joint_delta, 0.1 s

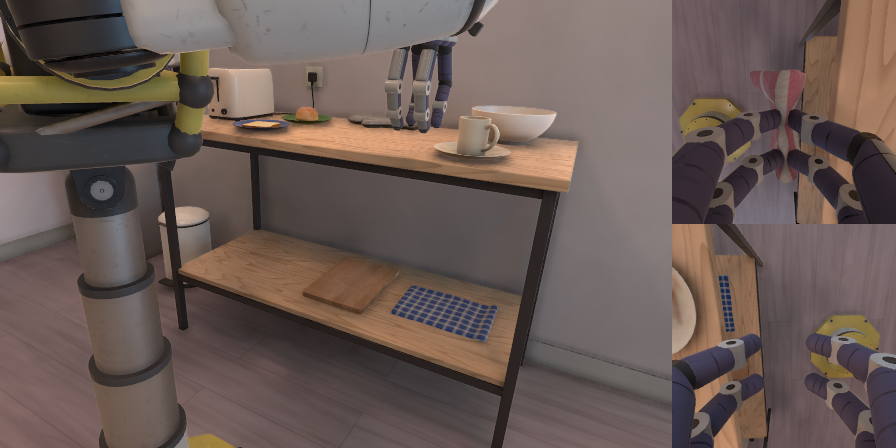R joints 99 21 -82 98 -80 100 47, 630 -54 1020, 0 0 -100, -85 -53 0, 56, tips 30 -41 235, 29 41 234, -29 41 235, -29 -41 234. L joints -59 62 85 141 -80 115 58, 241 665 949, 0 -2 -100, 85 53 -1, 1, tips 30 14 235, 29 -13 235, -29 -11 235, -29 16 235. Torso joints 571. Camera 6 -818 1140, 45 82 -36, 88 -48 3

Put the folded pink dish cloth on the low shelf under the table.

R501499499499501502501500t500499500i500500500m500500500r500500500 L483428486510441492427499t500475488i500536481m500534482r500465483
